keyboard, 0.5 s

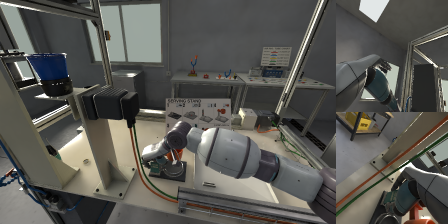R -64 536 477, 4 98 21, -98 0 18, 24, tips 21 27 153, 22 87 155, 9 56 80. L -583 -170 168, -10 25 96, 67 73 -12, 119, tips 21 14 152, 30 -130 154, 6 -130 154. Base. Head 10 27. Camera 600, 0 45 89, 100 0 0

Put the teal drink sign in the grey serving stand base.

R> f5 s2 k1 x16
